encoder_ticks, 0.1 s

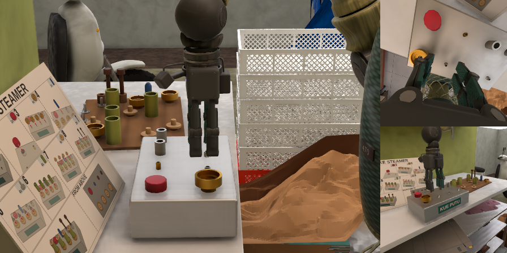R joints 153 10 44 118 -32 -53 66, 547 52 147, 0 0 -100, -12 -99 0, 52. Torso joints 466. Camera 732 1112 581, -14 -92 -35, -99 16 -2
3791,2158,2550,3389,1686,1446,2798,52,466

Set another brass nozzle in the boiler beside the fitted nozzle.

3813,2224,2504,3437,1652,1446,2759,62,467
